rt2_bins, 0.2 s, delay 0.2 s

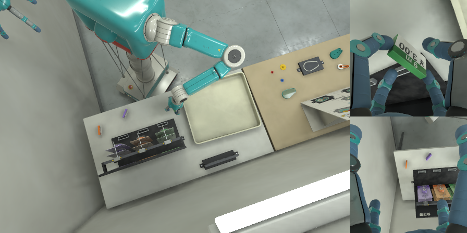R 333 -68 620, 0 0 -100, 0 100 0, 126, tips 0 -73 123, 72 0 123, 0 72 123, -72 0 123. L 229 453 82, 18 -7 -98, -85 50 -19, 49, tips 0 31 123, 33 0 124, 0 -31 123, -33 0 124. Base. Camera 413 576 1201, -13 -8 -99, -53 85 0

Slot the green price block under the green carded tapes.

0 128 128 128 128 128 128 0 128 128 128 128 128 128 128 128 128 128 128 128 141 125 129 125 120 170 154 128 128 128 127 128 127 128 128 128 129 128 127 128 128 128
